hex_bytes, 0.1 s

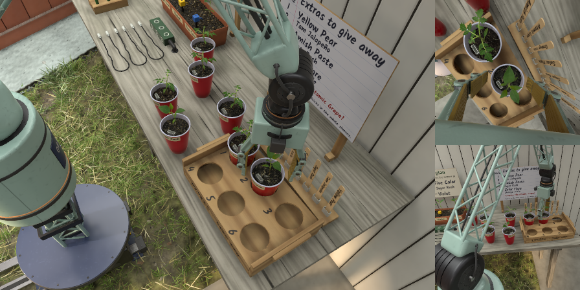R 143 761 475, 0 100 0, 99 0 -15, 116. Base. Camera 1672, 0 80 59, 100 -1 0

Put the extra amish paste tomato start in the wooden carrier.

7FD8006FD800800800572800800800
